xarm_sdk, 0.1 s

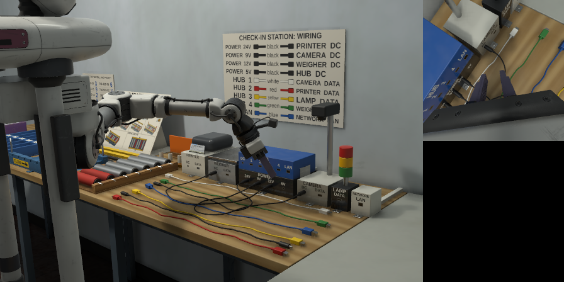R 807 -167 110, 36 -34 -87, -70 -72 -1, 28. Base. Camera -360 -1030 523, 71 67 -21, 68 -73 -4
arm.set_servo_cartesian([806.6, -167.3, 109.9, -179.5, -29.8, -44.5])
arm.set_gripper_position(218)
base.move(0.0, 0.0, 0.0)

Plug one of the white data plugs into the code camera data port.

arm.set_servo_cartesian([813.5, -202.6, 100.1, -179.5, -29.8, -53.4])
base.move(0.2, 0.0, 0.0)
